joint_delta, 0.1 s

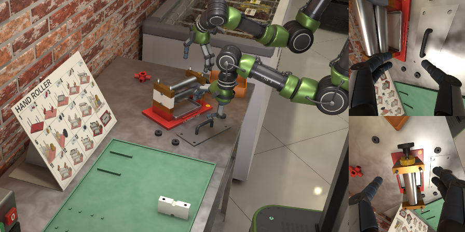R joints -20 17 97 -35 -91 -126, 580 -108 1035, 0 -1 -100, -75 66 -1, 106, tips 0 -62 145, 12 61 146, -12 61 147. L joints -11 3 103 -2 -108 -29, 531 96 964, 47 -38 -80, -62 50 -60, 62, tips 0 40 145, 12 -39 147, -12 -39 146. Torso joints 762. Base. Camera 531 1581 1859, 6 -84 -54, -99 -11 7

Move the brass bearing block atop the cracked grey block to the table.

R501496491505511509499t500500500i500499500m500499500 L500500500500500500501t500500500i500500500m500500500 B500500500
